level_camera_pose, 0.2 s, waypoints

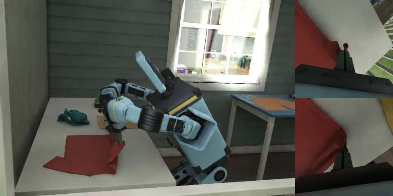R -155 657 1643, 30 95 5, 34 -16 93, 3. L -98 600 1334, 29 95 8, 74 -17 -66, 3. Base. Camera 1514, 2 26 97, 100 -8 0
R461664661530595505534484593003 L475650583529595508574483434003 B500500500

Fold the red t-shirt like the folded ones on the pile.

R463664661523597505546485587001 L481648585522597506582484445000
